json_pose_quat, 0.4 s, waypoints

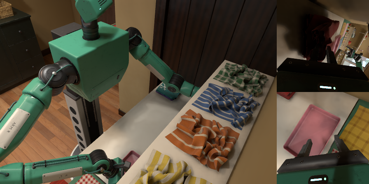R 490 -241 922, 44 37 -82, 64 -77 -1, 70. L 692 289 862, 0 -86 -52, 0 -52 86, 22. Base. Camera 761 -562 1812, -45 60 -66, 78 62 3
{"right": {"position": [0.490, -0.241, 0.922], "rotation": [0.106, -0.897, -0.324, -0.282], "gripper": 0.070}, "left": {"position": [0.692, 0.289, 0.862], "rotation": [0.491, 0.871, -0.002, 0.001], "gripper": 0.022}, "base": [0.000, 0.000, 0.000]}

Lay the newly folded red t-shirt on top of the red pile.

{"left": {"position": [0.687, 0.330, 0.891], "rotation": [0.464, 0.886, -0.002, 0.001]}}
